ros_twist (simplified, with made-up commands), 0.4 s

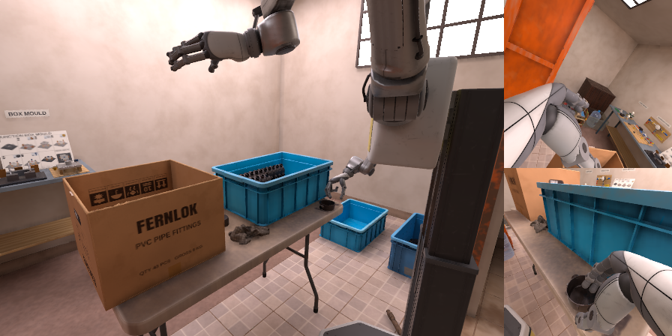R 314 -488 73, -13 49 -86, 97 25 -1, 42, tips 14 21 134, 25 79 136, 7 80 135, -11 44 71. L 538 376 706, 92 -14 -37, -19 -98 -9, 104, tips 9 10 133, 25 -112 135, 7 -113 135, -11 -113 131. Base. Camera 60 908 612, 48 -84 -26, -87 -50 -1

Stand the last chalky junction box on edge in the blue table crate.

right_twist: {linear: {x: 0.016, y: 0.034, z: -0.094}, angular: {x: 0.00, y: -0.01, z: -0.07}}
right_gripper: {position: 0.027}
right_thumb: {thumb_x: 0.003, thumb_y: 0.014, thumb_z: 0.000}
right_index: {index_x: 0.000, index_y: -0.023, index_z: -0.002}
right_middle: {middle_x: 0.000, middle_y: -0.019, middle_z: 0.000}
right_ring: {ring_x: 0.000, ring_y: 0.000, ring_z: 0.000}
left_twist: {linear: {x: 0.000, y: 0.000, z: 0.000}, angular: {x: 0.00, y: 0.00, z: 0.00}}
left_gripper: {position: 0.104}
left_thumb: {thumb_x: 0.000, thumb_y: 0.000, thumb_z: 0.000}
left_index: {index_x: 0.000, index_y: 0.000, index_z: 0.000}
left_middle: {middle_x: 0.000, middle_y: 0.000, middle_z: 0.000}
left_ring: {ring_x: 0.000, ring_y: 0.000, ring_z: 0.000}
cmd_vel: {linear: {x: 0.000, y: 0.000}, angular: {z: 0.000}}
